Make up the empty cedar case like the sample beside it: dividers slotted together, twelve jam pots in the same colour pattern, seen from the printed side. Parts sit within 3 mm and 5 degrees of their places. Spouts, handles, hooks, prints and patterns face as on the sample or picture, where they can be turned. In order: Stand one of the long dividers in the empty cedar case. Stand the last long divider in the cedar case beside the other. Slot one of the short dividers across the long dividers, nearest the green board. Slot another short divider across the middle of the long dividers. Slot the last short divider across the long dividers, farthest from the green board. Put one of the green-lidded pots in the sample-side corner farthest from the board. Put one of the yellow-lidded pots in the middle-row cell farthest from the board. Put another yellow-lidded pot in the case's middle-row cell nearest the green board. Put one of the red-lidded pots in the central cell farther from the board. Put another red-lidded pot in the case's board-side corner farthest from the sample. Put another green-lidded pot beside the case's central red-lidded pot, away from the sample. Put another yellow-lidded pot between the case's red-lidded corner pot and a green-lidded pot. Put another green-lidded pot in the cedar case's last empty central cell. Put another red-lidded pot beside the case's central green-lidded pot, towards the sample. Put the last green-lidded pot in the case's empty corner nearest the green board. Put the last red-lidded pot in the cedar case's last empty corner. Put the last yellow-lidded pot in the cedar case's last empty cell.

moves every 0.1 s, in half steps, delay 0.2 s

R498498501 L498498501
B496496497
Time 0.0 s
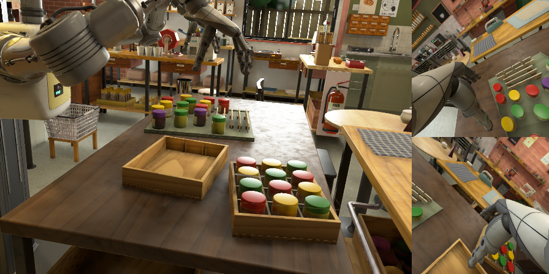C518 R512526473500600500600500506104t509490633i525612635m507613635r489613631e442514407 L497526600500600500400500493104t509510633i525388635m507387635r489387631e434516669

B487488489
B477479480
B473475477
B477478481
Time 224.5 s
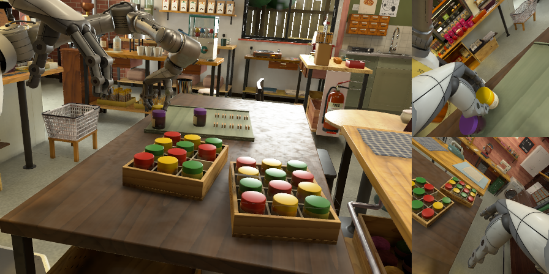C518 R448526391500600500598500480104t509490633i525612635m506613635r489613631e364514346 L463573550500600500594500465038t514479634i526424635m507426635r489456570e425501594

L498460501500498500500t501487498i499508499r500500497
L499438498500492500500t501487498r500500497e497472490
L502428491500482500500t501486497i499508498m500506498r500499497e496468487
L504430484500472500500t501484497i499509498m499507498r500499497e499472484
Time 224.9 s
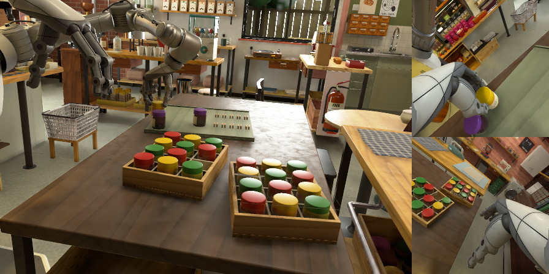C518 R448526391500600500598500480104t509490633i525612635m506613635r489613631e364514346 L463567550500600500594500466037t514478634i526424636m507426635r489456566e424500594

L506448479500464500500t501483497i499510498m499508498r500499497e503482482
L508472472500462500500t501482496r500499497e509492481
L510490464500460500500t501482496e515500475
L514496456500460500500t501482496r500499499e517502472
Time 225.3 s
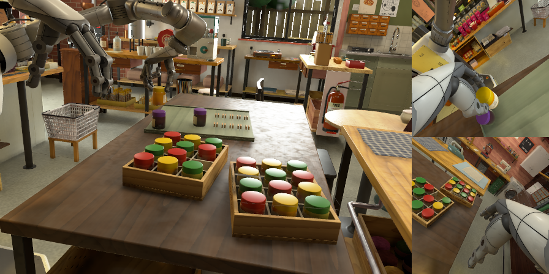C518 R448526391500600500598500480104t509490633i525612635m506613635r489613631e364514346 L465555546500600500599500488036t514478634i526425636m506427635r489455562e423493592

L516496449498460501500t501482496i498510497m500508497r500499499e517502468
L518496440498460501500t501482496e519504465
L520498435499460498500t501482496e520502461
L523498429499462498500t501482496e520502456
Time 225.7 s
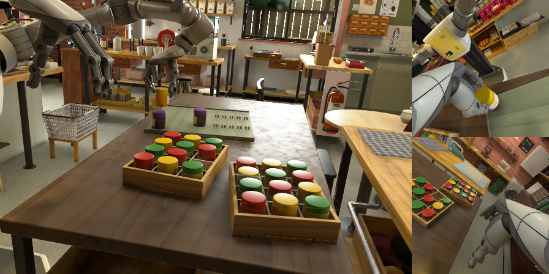C518 R448526391500600500598500480104t509490633i525612635m506613635r489613631e364514346 L468554536499600500598501517036t514478634i526425636m506427635r489454560e426493587

L524498426499462498500t501482497e520506456
L524498426498460499500t501482496e518504457
L523500429498460499500t501482496
L523498429499460498500t501482496e517514466
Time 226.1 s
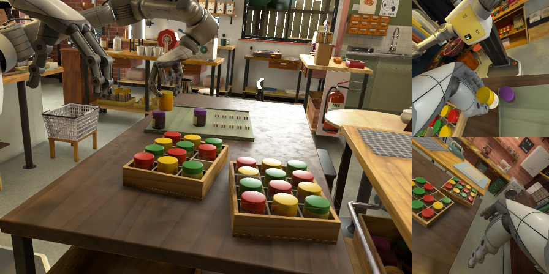C518 R448526391500600500598500480104t509490633i525612635m506613635r489613631e364514346 L474554521499600501589500545036t514478634i525425635m506427635r489454560e429493579

L524498428499460498500t501482496e519528471
L524498428498460499500t501482496e519532473
L524498426498460499500t501482496
L522498427499460498500t501482496
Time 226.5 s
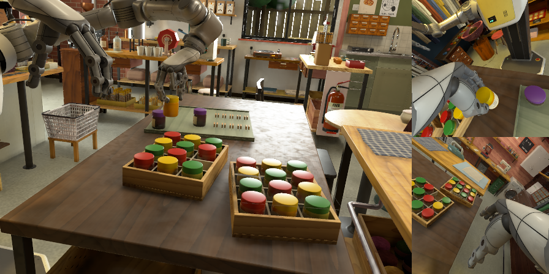C518 R448526391500600500598500480104t509490633i525612635m506613635r489613631e364514346 L480554505499600501572500569036t514478634i525425635m506427635r489454560e433495573

L522498427499462498500t501482496
L522498427499462496500t500482496e512514463
L524498428497460497500t500482496e512512463
L524498428498460499500t500482496e508502456
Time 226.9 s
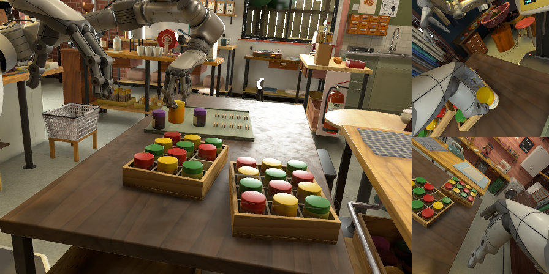C518 R448526391500600500598500480104t509490633i525612635m506613635r489613631e364514346 L485554489499600501549500587036t514478634i525425635m506427635r489454560e435497565

L524496428499460498500t500482496e504494451
L522498427499460496500t500482496e504492449
L522498427499460496500t500482496e500490446
L524498428499460498500t500482496e499492440
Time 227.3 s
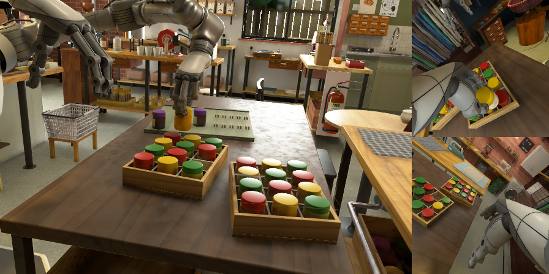C518 R448526391500600500598500480104t509490633i525612635m506613635r489613631e364514346 L491554473499600501521500598036t514478634i525425635m506427635r489454560e437497557

L525498430499460498500t500482496e496492439
L522498433499460496500t500482496e494488439
L519498438499460496500t500482496e490484438
L517496445499460498500t500482496
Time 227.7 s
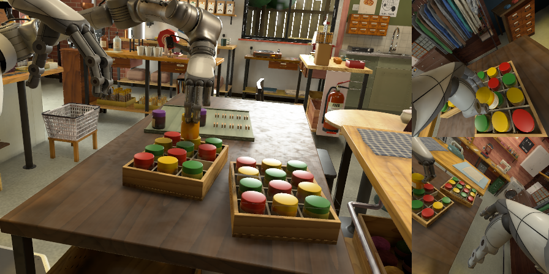C518 R448526391500600500598500480104t509490633i525612635m506613635r489613631e364514346 L497554457498600501492499600036t514478634i525425635m506427635r489454560e436494545

L515496454499460498500t500482496
L513498461499460496500t500482496
L510502470501462496500t500482496m500507498
L505504475501462498500t500482496e478476446
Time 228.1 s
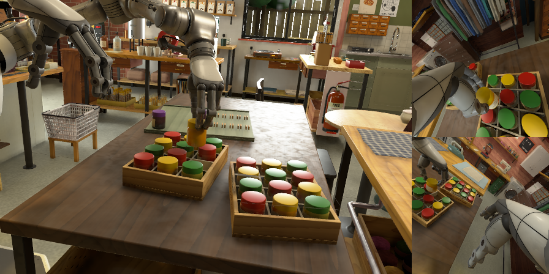C518 R448526391500600500598500480104t509490633i525612635m506613635r489613631e364514346 L501554446498600500463499593036t514478634i525425635m506427635r489454560e434490533

L503508482499466498500t500482496e479480450
L501508489499474498500t500482496e484488461
L501506498501486498500t500482496e492498473
L501502502t499482496
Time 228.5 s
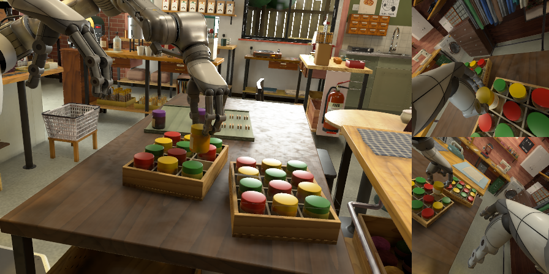C518 R448526391500600500598500480104t509490633i525612635m506613635r489613631e364514346 L503556440499600500440500580036t514478634i526425635m507427635r489454560e429484523

L499500504499498498500t499482496
Lt499482496
L497496503t499482496
Lt499482496
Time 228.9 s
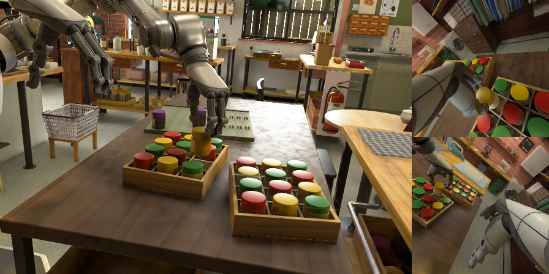C518 R448526391500600500598500480104t509490633i525612635m506613635r489613631e364513346 L504557440500600500436500577036t514478634i526425635m507427635r489454560e428482520

Lt499482496
Lt499482496
L495498506t499482496
Lt499482496
Lt499482496
Lt499482496
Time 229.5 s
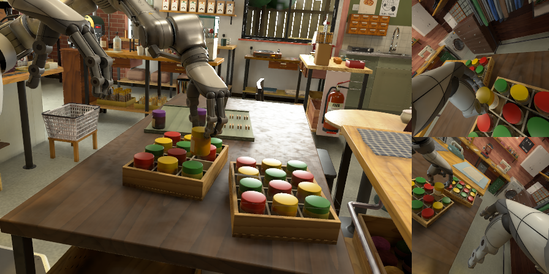C518 R448526391500600500598500480104t509490633i525612635m506613635r489613631e364514346 L503557440500600500436500577036t514478634i526425635m507427635r489454560e428482521

Lt499482496
Lt499482496
L499502502t499482496
L499510502t499482496
L499524502t499482496
L499534502500502500500t499482496
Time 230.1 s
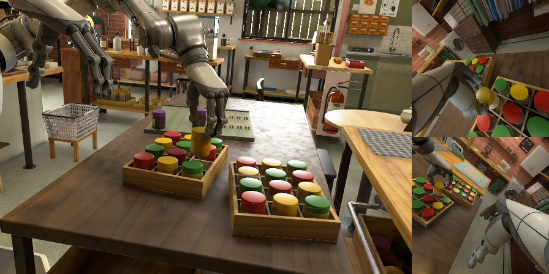C518 R448526391500600500598500480104t509490633i525612635m506613635r489613631e364514346 L504557440500600500436500577036t514478634i526425635m507427635r489454560e428482521

L499540502t499482496
L499540502t499482496
L498538501t499482496
L496532501t498482496e504522484
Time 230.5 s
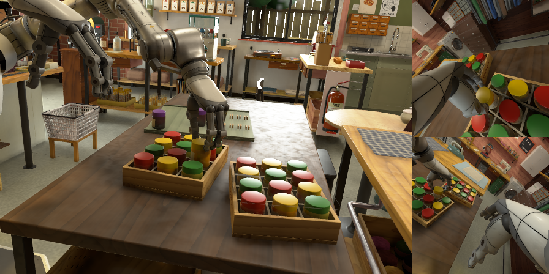C518 R448526391500600500598500480104t509490633i525612635m506613635r489613631e364514346 L504565440500600500437500578036t514478634i526425635m507427635r489454560e429486520

L497524503t498482496
L497512503t498482496
L497506503t498482496
Lt498482496
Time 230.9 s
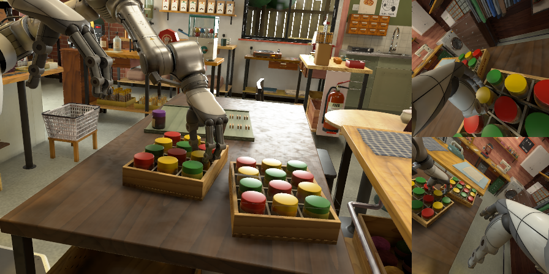C518 R448526391500600500598500480104t509490633i525612635m506613635r489613631e364514346 L504572440500600500437500578036t514478634i526425635m507427635r489454560e430488518

Lt498482496
Lt498482496
Lt499486497i499507498m500506498
Lt499495499i500502499m500502499
Lt500501500i500499500m500499500
hold
Lt500501500i500499500m500499500
Lm500499500
Lt500503500i500497500m500497500
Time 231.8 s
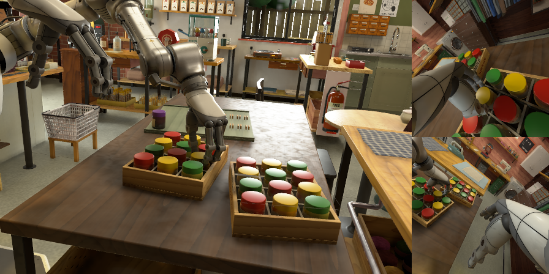C518 R448526391500600500598500480104t509490633i525612635m506613635r489613631e364514346 L504573440500600500437500578040t514480634i526423635m507425635r489454560e430489518

Lt499506500i500493500m500492500r500501503
Lt499505500m500491500r500501506
Lt500501500r500501507
Lt500498500r500501506
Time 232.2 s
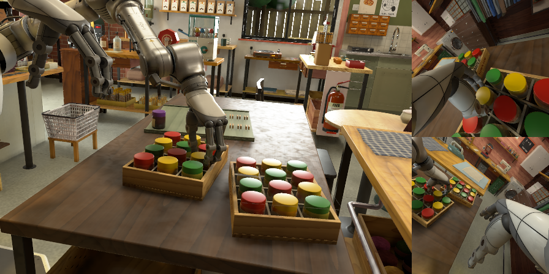C518 R448526391500600500598500480104t509490633i525612635m506613635r489613631e364514346 L504573440500600500437500578046t513483634i526420635m507422635r489454560e430489518

Lr500501505
Lr500501504
L499488502
L499478502
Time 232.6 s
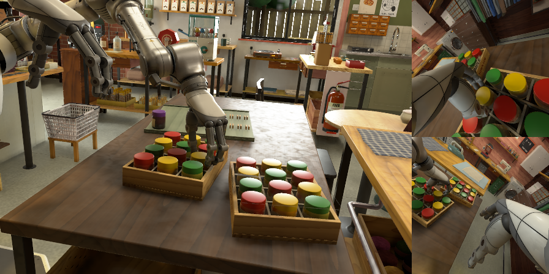C518 R448526391500600500598500480104t509490633i525612635m506613635r489613631e364514346 L504573440500600500437500578052t513484634i526416635m507415635r489456569e430489518

L498468507
L500462515
L504470528
L507486544
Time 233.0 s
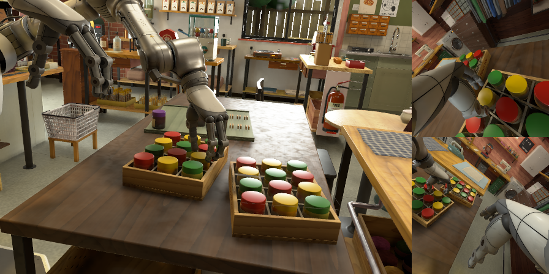C518 R448526391500600500598500480104t509490633i525612635m506613635r489613631e364514346 L504569440500600500437500578052t513483634i526416635m507415635r489456571e430487519

L510496555500498500500
L513496557e506498534
L509496545e506502525
L502498529
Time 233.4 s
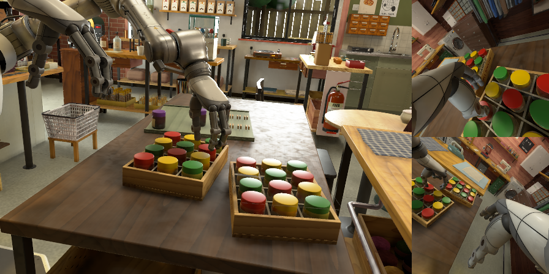C518 R448526391500600500598500480104t509490633i525612635m506613635r489613631e364514346 L506565448500600500437500577052t513483634i526416635m507415635r489456571e430484526

L498500515
hold
hold
hold
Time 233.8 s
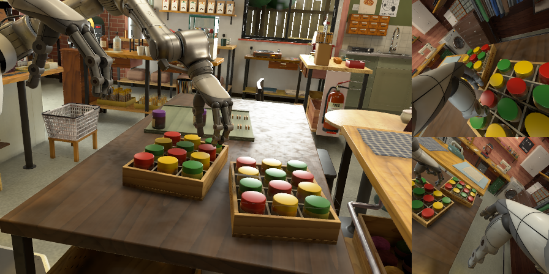C518 R448526391500600500598500480104t509490633i525612635m506613635r489613631e364514346 L507565455500600500436500577052t513483634i526416635m507415635r489456571e431483531

L498504501
L498512501
L499524502
L499530502
L499526502
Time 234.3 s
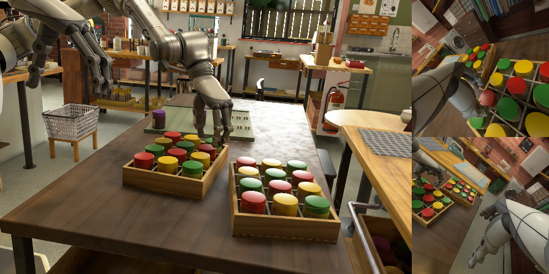C518 R448526391500600500598500480104t509490633i525612635m506613635r489613631e364514346 L507567455500600500436500577052t513483634i526416635m507415635r489456571e431484530

L499518502
hold
hold
L496498501
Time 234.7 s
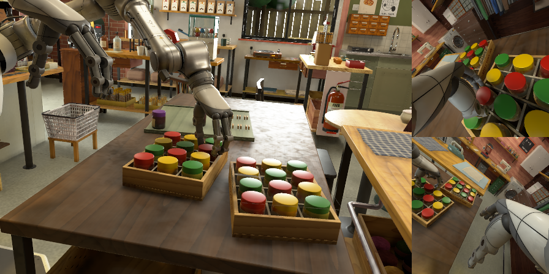C518 R448526391500600500598500480104t509490633i525612635m506613635r489613631e364514346 L508572455500600500436500577052t513483634i526416635m507415635r489456571e432487530

hold
Lt500498500i500501500m500502500
Lt501495500i500505500m500505500
Lm500505500
Lt501495500i500505500m500505500
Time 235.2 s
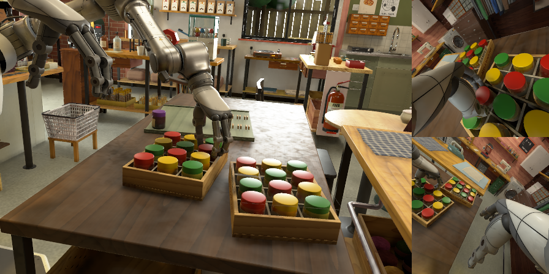C518 R448526391500600500598500480104t509490633i525612635m506613635r489613631e364514346 L508573455500600500436500577050t513482634i526416635m507416635r489456571e432487529

Lt501496500i500505500m500505500
Lt501496500i500505500m500505500
Lt500501500i500499500m500505500
Lt500498500i500501500m500501500
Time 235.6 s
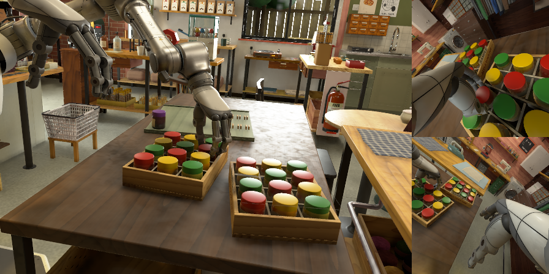C518 R448526391500600500598500480104t509490633i525612635m506613635r489613631e364514346 L508573455500600500436500577040t514478634i526422635m507423635r489456571e432487529

Lt501491498i499504499m500502499r500500499
Lt501484497i499508499m500505498r500500497
Lt501486497i499506499
Lt501487498i499507499m500506498r500500497
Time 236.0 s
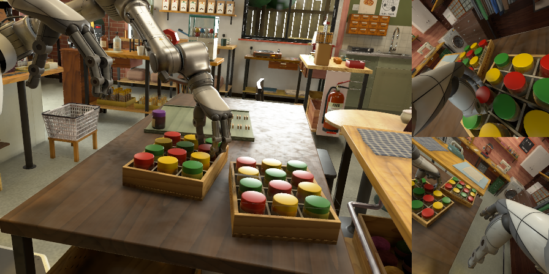C518 R448526391500600500598500480104t509490633i525612635m506613635r489613631e364514346 L507573455500600500436500577038t514477634i526423635m507424635r489456571e432487529

Lt501487498r500500497
Lt501487497i499508498r500500497
Lt501487497r500500497
Lt501486497m500506498r500499497
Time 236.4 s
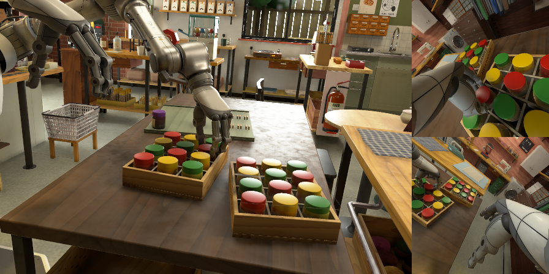C518 R448526391500600500598500480104t509490633i525612635m506613635r489613631e364514346 L507573455500600500436500577037t514477634i526423636m507424635r489456566e432487529

L499496502t501486497r500499497
L498494501t501485497m500506498r500499497
L498496501t501485497
L498498501t501485497m500507498r500499498
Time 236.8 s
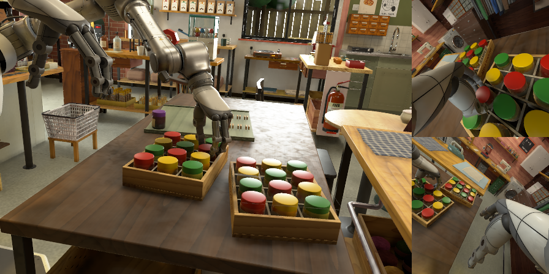C518 R448526391500600500598500480104t509490633i525612635m506613635r489613631e364514346 L508573455500600500436500577037t514477634i526423635m507425635r489455563e432487529

L498500501t501484497i499508499
L498500501t501484497r500499499
Lt501483497
Lt501483497i499509498
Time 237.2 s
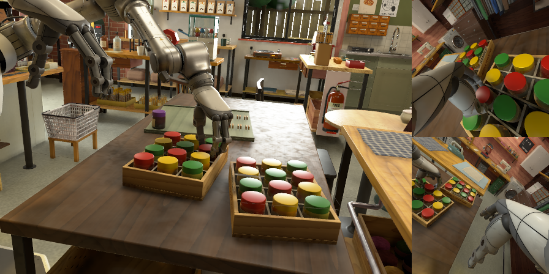C518 R448526391500600500598500480104t509490633i525612635m506613635r489613631e364514346 L508573454500600500436500577037t514477634i526423635m507425635r489454560e432487529

Lt501484497
Lt501483497
Lt501487498i499507499m500506499
Lt500496500i500502500m500502500
Lt500500499i500499500m500499500
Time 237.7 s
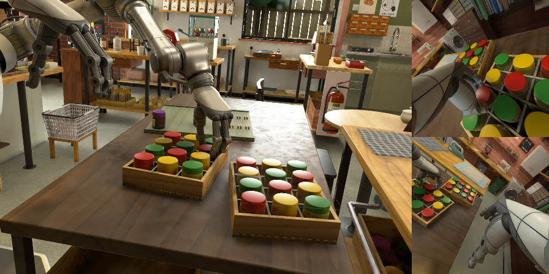C518 R448526391500600500598500480104t509490633i525612635m506613635r489613631e364514346 L508573454500600500436500577038t514478635i526423636m507424636r489454560e432487529

Lt500501500
Li500499500m500499500
Lt500501500i500499500m500499500
Lt500502500i500497500m500497500
Lt499506500i500494500m500492500r500501503
Lt499504500r500501506
Lr500501506
Li499499500r500501506
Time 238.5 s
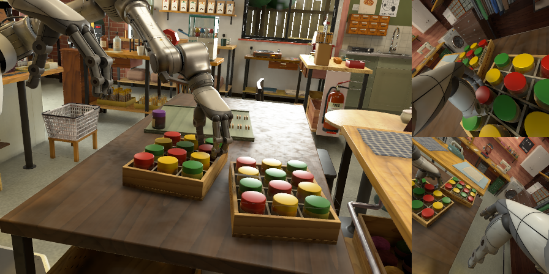C518 R448526391500600500598500480104t509490633i525612635m506613635r489613631e364514346 L508573454500600500436500577049t513482634i526417636m507418636r489454562e432487529

Lr500501505
Lr500501504
L497488503t500499500
L497474503
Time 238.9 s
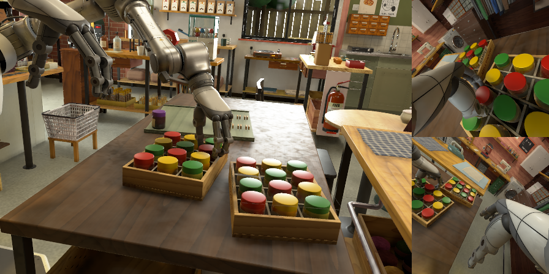C518 R448526391500600500598500480104t509490633i525612635m506613635r489613631e364514346 L508573454500600500436500577052t513484634i525415636m507415636r489456569e432487529

L497452503e497490503
L498432507e491480505
L494422516500494500500
L488420529500488500500
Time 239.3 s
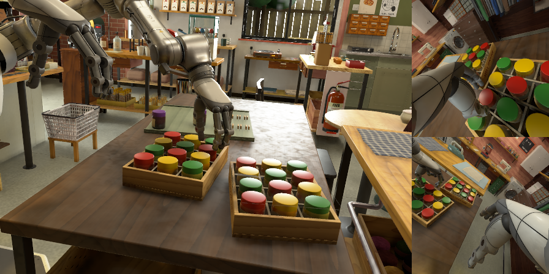C518 R448526391500600500598500480104t509490633i525612635m506613635r489613631e364514346 L508566454500600500436500577052t513483634i525415636m507415636r489456571e431485530

L482420545500482500500
L479420556500478500500
L478424559500476500500
L481434554500478500500e467452529
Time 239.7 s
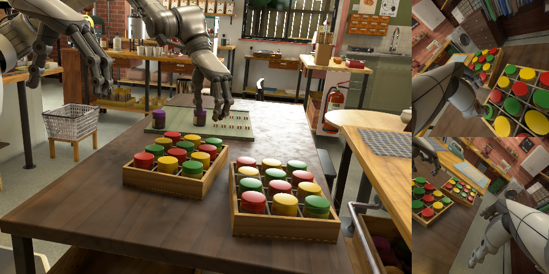C518 R448526391500600500598500480104t509490633i525612635m506613635r489613631e364514346 L505549461500600500429500570052t513483634i525415636m507415636r489456571e425473534

L487452539501484502500e480474525
L491472526501490502500e494490516
L495486512e500500508
L497494505502498499500e504506501
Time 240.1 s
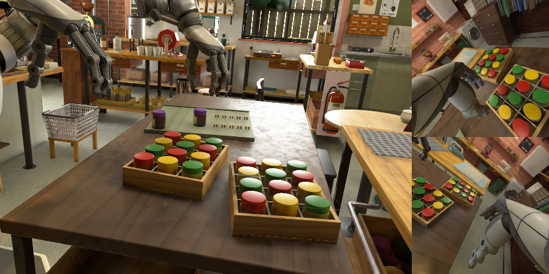C518 R448526391500600500598500480104t509490633i525612635m506613635r489613631e364514346 L502537471500600499420500560052t513483634i525415636m507415636r489456571e417461541

Le506508498
hold
hold
hold
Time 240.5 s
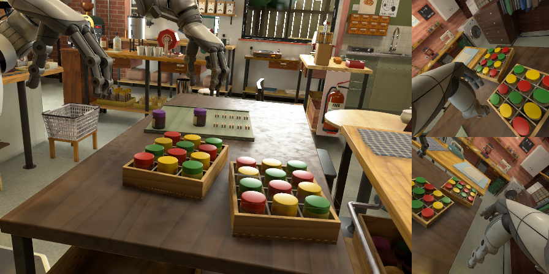C518 R448526391500600500598500480104t509490633i525612635m506613635r489613631e364514346 L502536471500600500419500558052t513483634i525415636m507415636r489456571e416460542

hold
hold
hold
hold
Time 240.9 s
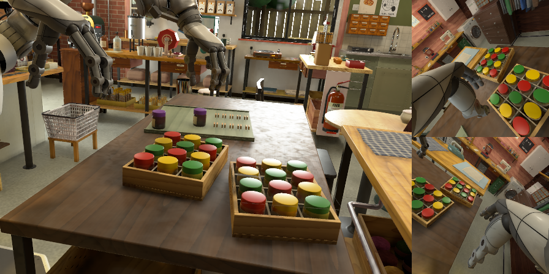C518 R448526391500600500598500480104t509490633i525612635m506613635r489613631e364514346 L502536471500600500419500558052t513483634i525415636m507415636r489456571e416460542

hold
hold
hold
hold
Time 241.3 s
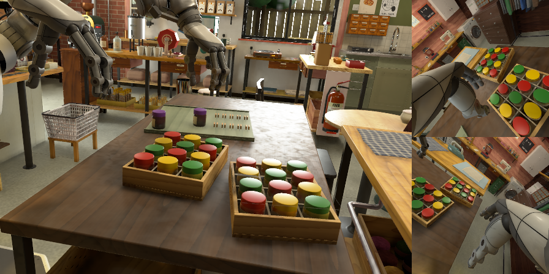C518 R448526391500600500598500480104t509490633i525612635m506613635r489613631e364514346 L502536471500600500419500558052t513483634i525415636m507415636r489456571e416460542

done
